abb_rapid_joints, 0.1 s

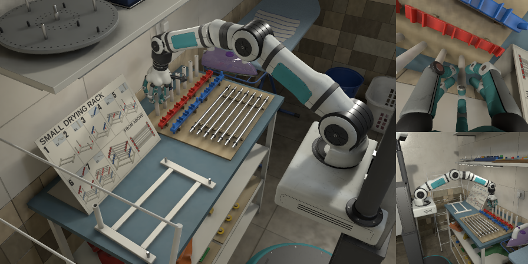R joints 10 60 56 7 56 -72, 796 -104 962, 16 7 -99, 50 85 14, 31, tips 0 -23 146, 23 -8 147, 14 19 147, -14 19 147, -23 -7 146. Torso joints 746. Base. Camera -2 918 1921, 38 -64 -67, -86 -51 0
MoveAbsJ [10.0,59.9,56.4,6.8,55.5,-72.5], vmax, fine, tool0;
g_MoveTo 31.3;
Set_thumb [0.0,-23.1,146.4];
Set_index [22.9,-7.7,146.6];
Set_middle [14.2,19.4,146.7];
Set_ring [-14.2,19.2,146.7];
Set_little [-22.5,-7.3,146.3];
Set_torso [745.7];
Set_base [0.0,0.0,0.0];

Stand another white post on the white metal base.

MoveAbsJ [10.0,60.8,56.4,6.8,54.5,-72.6], vmax, fine, tool0;
g_MoveTo 22.0;
Set_thumb [0.0,-18.6,146.4];
Set_index [18.3,-5.7,146.6];
Set_middle [11.4,15.7,146.6];
Set_ring [-11.5,15.8,146.7];
Set_little [-18.8,-6.3,146.2];
Set_base [-0.2,0.2,0.0];
